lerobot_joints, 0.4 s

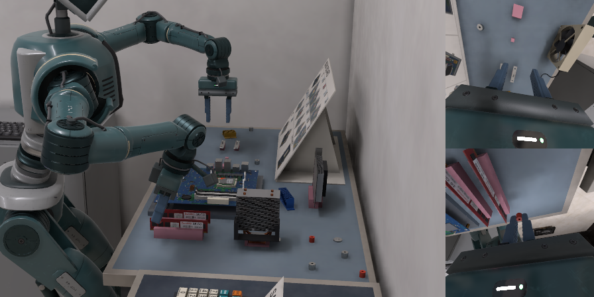R joints 107 95 -119 134 -83 94 -124, 219 -345 70, -32 10 -94, -29 -96 0, 11. L joints 100 45 -101 105 96 -85 -47, 453 189 124, 1 1 -100, -96 28 0, 48. Torso joints 344. Base. Camera 101 -1721 708, 18 93 -33, 98 -19 0
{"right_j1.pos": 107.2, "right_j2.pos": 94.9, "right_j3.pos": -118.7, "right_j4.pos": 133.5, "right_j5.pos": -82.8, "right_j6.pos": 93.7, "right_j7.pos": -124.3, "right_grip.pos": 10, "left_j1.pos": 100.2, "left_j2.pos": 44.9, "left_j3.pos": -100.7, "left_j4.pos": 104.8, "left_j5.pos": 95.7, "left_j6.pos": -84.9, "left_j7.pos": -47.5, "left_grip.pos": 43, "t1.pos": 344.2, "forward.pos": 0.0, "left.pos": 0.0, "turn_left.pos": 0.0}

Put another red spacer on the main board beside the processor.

{"right_j1.pos": 107.9, "right_j2.pos": 74.5, "right_j3.pos": -113.2, "right_j4.pos": 130.4, "right_j5.pos": -71.4, "right_j6.pos": 88.6, "right_j7.pos": -109.9, "right_grip.pos": 0, "left_j1.pos": 100.2, "left_j2.pos": 45.0, "left_j3.pos": -100.7, "left_j4.pos": 104.8, "left_j5.pos": 95.7, "left_j6.pos": -84.9, "left_j7.pos": -47.5, "left_grip.pos": 43, "t1.pos": 344.2, "forward.pos": -0.1, "left.pos": -0.1, "turn_left.pos": 0.0}
